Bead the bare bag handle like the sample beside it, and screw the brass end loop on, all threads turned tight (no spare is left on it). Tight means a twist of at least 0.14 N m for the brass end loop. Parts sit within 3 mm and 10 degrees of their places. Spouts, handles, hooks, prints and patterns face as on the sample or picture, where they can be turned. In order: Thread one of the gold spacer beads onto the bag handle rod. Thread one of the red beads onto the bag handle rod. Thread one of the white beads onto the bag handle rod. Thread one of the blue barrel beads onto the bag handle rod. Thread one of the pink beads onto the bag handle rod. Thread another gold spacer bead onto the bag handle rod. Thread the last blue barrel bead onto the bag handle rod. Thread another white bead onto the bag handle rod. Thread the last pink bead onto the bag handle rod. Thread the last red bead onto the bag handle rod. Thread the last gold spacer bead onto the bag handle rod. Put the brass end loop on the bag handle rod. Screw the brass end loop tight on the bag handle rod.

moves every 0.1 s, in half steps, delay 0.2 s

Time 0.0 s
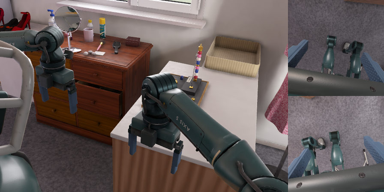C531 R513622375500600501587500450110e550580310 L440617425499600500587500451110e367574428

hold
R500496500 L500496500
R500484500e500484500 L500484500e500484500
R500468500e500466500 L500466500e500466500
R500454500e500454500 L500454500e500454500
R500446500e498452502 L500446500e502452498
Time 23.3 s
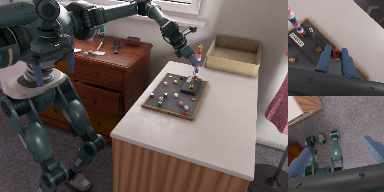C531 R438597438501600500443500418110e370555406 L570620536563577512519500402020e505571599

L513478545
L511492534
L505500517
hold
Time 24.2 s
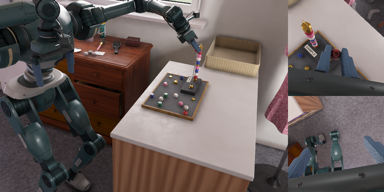C531 R438597438501600500443500418110e370555406 L574612548563577513520500402020e502572606

L502516500
L500516500
L500520500e500498500
L500530500
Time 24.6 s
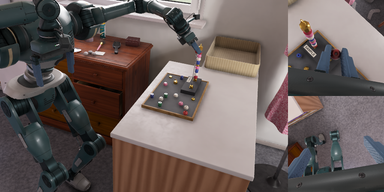C531 R438597438501600500443500418110e370555406 L574614547563576513520500402020e502573606

L500548500
L500570500
L500584500
L500590500
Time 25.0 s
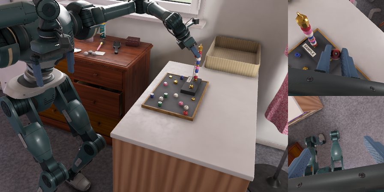C531 R438597438501600500443500418110e370555406 L574622548563577513520500402020e503575605

L500592500
L500590500
L498586500
L498578498e509516483
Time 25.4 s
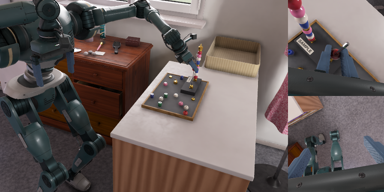C531 R438597438501600500443500418110e370555406 L574641548563577513520500402020e505580604

L500560500
L500538500500500500513
L498518500
L500506500
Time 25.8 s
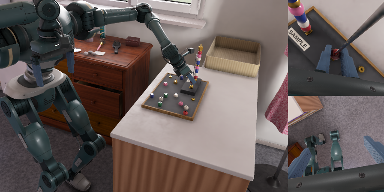C531 R438598438501600500443500418110e370555406 L574655548563576513519500402020e506583601

hold
hold
hold
hold
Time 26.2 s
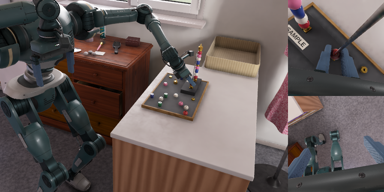C531 R438597438501600500443500418110e370555406 L574658548563577513519500402030e506584600

hold
L482496497
L461492490
L437492474
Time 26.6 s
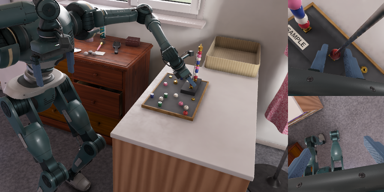C531 R438597438501600500443500418110e370555406 L573658548563577513520500402033e506584600

L424498457
L424506443
L433510437
L450510445
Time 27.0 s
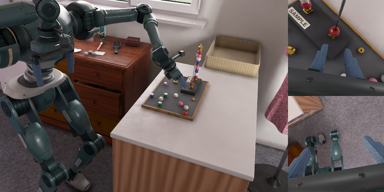C531 R438597438501600500443500418110e370555406 L558657540563576513519500402033e507584599

L468508462
L485506481
hold
hold
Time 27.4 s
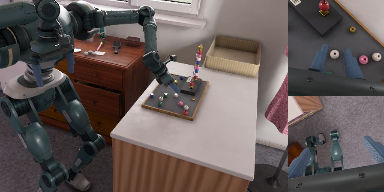C531 R438597438501600500443500418110e370555406 L550658531563576513520500402033e509584593

hold
L506510503
L510520504
L508528501
L506530499e504508490
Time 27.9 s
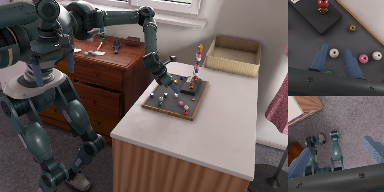C531 R438597438501600500443500418110e370555406 L551661531563577513520500402033e509586592

L504528501e503508492
L502522500e503506492
L500512500e501502496
hold
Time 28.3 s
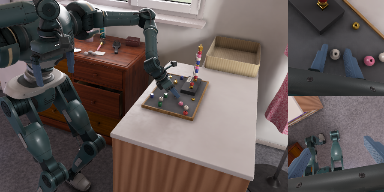C531 R438598438501600500443500418110e370555406 L552666532563577513520500402033e510587590

L500500500
L500500500500500500467
hold
hold
hold
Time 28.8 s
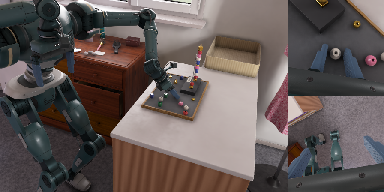C531 R438597438501600500443500418110e370555406 L552667531563577513519500402027e510587589

hold
hold
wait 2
L500482500
L500458500
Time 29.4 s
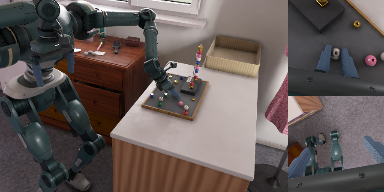C531 R438597438501600500443500418110e370555406 L552667531563577513519500402020e510587589

L502428502
L507408507
L520396515
L529396523
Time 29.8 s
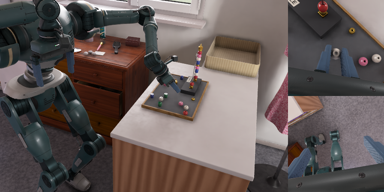C531 R438597438501600500443500418110e370555406 L552656532563577513519500402020e509584592

L536396528
L538396528
L540398531e484470524
L542402531e485470520
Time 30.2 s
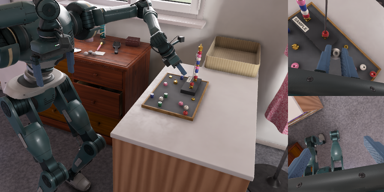C531 R438597438501600500443500418110e370555406 L560631537563577513519500402020e505576601

L545418534
L547438536
L543466533
L535486524
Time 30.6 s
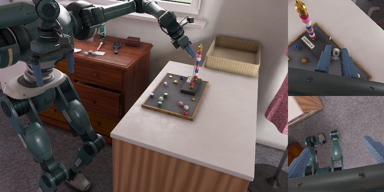C531 R438597438501600500443500418110e370555406 L569614544563577513520500402020e502571605

L520498513
hold
hold
hold
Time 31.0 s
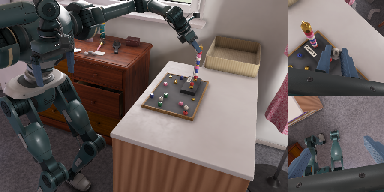C531 R438597438501600500443500418110e370555406 L574612548563577513520500402020e502571606

L500508500
L500516500
L500518500
L500516500
L498526500
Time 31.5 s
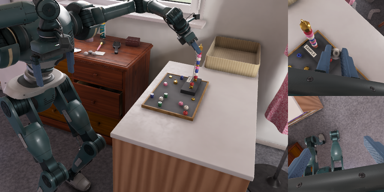C531 R438597438501600500443500418110e370555406 L574614547563577513520500402020e502572606

L498542500
L500564500
L502582500
L500594500
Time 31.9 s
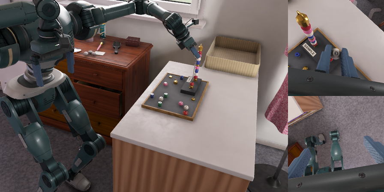C531 R438597438501600500443500418110e370555406 L574621547563577513520500402020e503574606

L500596500e508520491
L500594500
L500586500
L498568498
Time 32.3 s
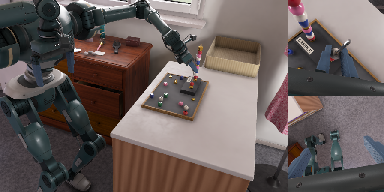C531 R438597438501600500443500418110e370555406 L574643548563577513520500402020e504580604

L498544500498500500513
L500520500
L500506500500500500500
hold
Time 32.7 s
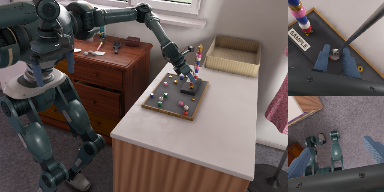C531 R438597438501600500443500418110e370555406 L574653548563577512520500402033e505583602

hold
hold
L484496497
L466494495
L453492501
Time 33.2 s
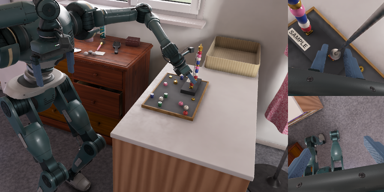C531 R438597438501600500443500418110e370555406 L573653548563577513520500402033e505583602

L454494511500500500496
L470504538
L486512565
L496520588
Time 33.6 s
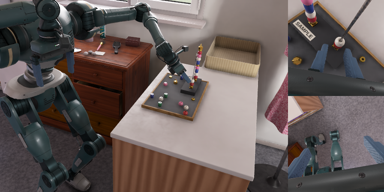C531 R438597438501600500443500418110e370555406 L565652548563577512519500402030e504583606

L500522599
L500522599
L500518589
L499514567
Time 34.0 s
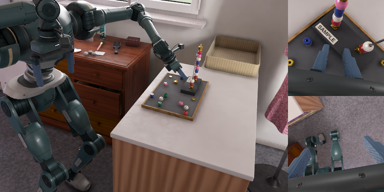C531 R438597438501600500443500418110e370555406 L563656567563577512520500402029e492587623

L501510545
L502504523
hold
hold
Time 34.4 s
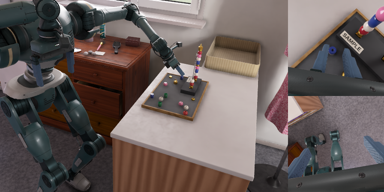C531 R438597438501600500443500418110e370555406 L563659580563577512519500402029e486588629

hold
hold
L504508499
L510518500
L510528500
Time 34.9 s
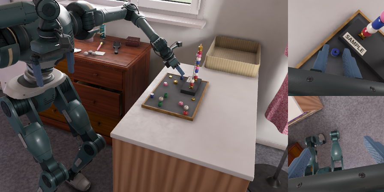C531 R438597438501600500443500418110e370555406 L564659580563577512519500402029e487588628

L506532499
L502530498
L502522500
L500512500
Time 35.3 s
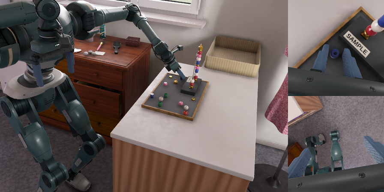C531 R438597438501600500443500418110e370555406 L565665580563577512519500402029e489589626

L500504500
hold
L500500500500500500471
hold
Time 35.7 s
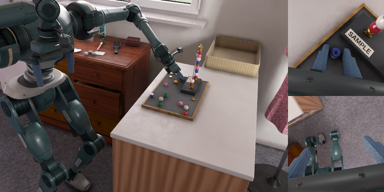C531 R438597438501600500443500418110e370555406 L565667580563577512519500402029e490589625

hold
hold
hold
hold
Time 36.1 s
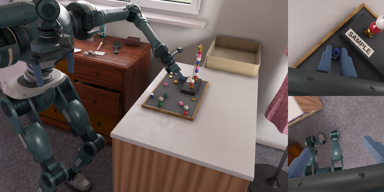C531 R438597438501600500443500418110e370555406 L565667580563577512520500402017e490589625

L500482500
L500462500
L500438498
L501422494
L500412478
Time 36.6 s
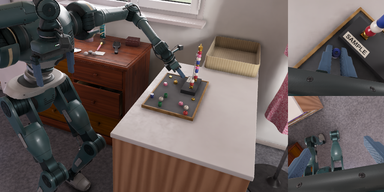C531 R438597438501600500443500418110e370555406 L565659580563577512520500402017e488588627

L502410462
L505410446
L505414442
L504414440
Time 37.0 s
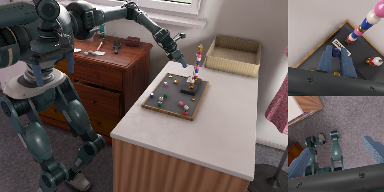C531 R438597438501600500443500418110e370555406 L566641573563577512520500402017e489586626

L504414440e533468461
L506416440
L510418441
L517434442
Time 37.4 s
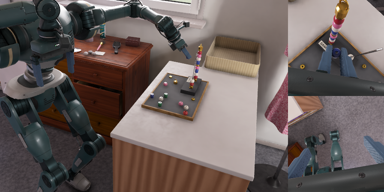C531 R438597438501600500443500418110e370555406 L567622560563577513520500402017e495580618

L527452448
L531476460
L526492474
L516500488
